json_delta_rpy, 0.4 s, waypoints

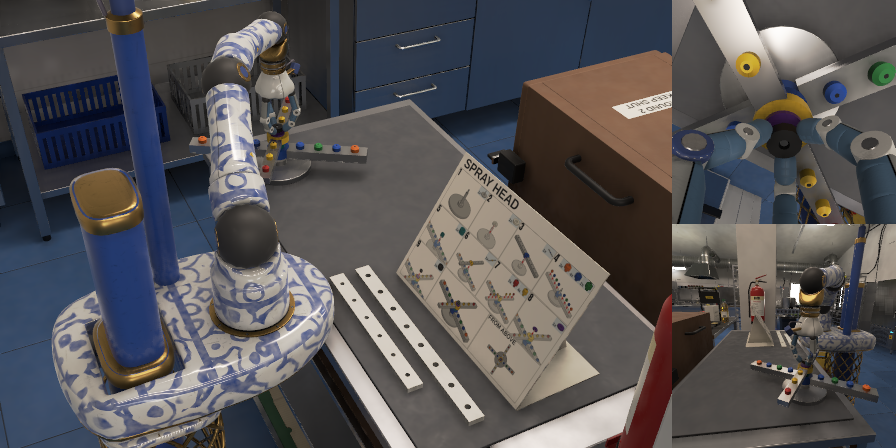R 336 551 130, 0 -3 -100, 8 -100 3, 22, tips 0 -19 146, 17 10 147, -15 10 146. Base. Camera -296 -1123 1206, 34 72 -61, 90 -43 0

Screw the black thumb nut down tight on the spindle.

{"arm": {"position": {"x": -0.6, "y": 0.0, "z": -0.4}, "grip": 0.19, "thumb": {"thumb_x": 0.0, "thumb_y": -3.1, "thumb_z": 0.1}, "index": {"index_x": 1.7, "index_y": 1.4, "index_z": -0.2}, "middle": {"middle_x": -2.2, "middle_y": 1.2, "middle_z": 0.1}}, "base": {"forward": 0.0, "left": 0.1, "turn_left": 0.0}}
